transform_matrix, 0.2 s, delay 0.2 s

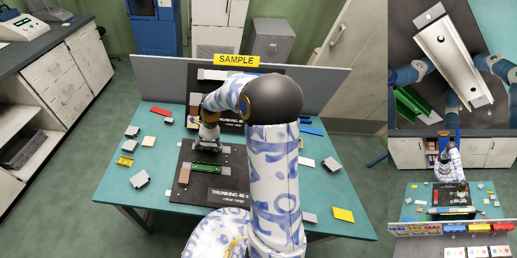R 482 152 905, 1 -2 -100, 50 -87 2, 49, tips 0 -31 146, 32 18 147, -26 14 146. Base. Camera 17 161 1553, 65 8 -76, 12 -99 0
matrix: 0.867 0.498 0.008 0.482 0.498 -0.867 -0.020 0.152 -0.003 0.021 -1.000 0.905; gripper: 0.049; thumb: 0.000 -0.031 0.146; index: 0.032 0.018 0.147; middle: -0.026 0.014 0.146
base: 0.000 0.000 0.000

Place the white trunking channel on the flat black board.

matrix: 0.867 0.498 0.014 0.482 0.498 -0.867 -0.004 0.152 0.010 0.010 -1.000 0.897; gripper: 0.034; thumb: 0.000 -0.027 0.145; index: 0.022 0.013 0.144; middle: -0.021 0.012 0.144
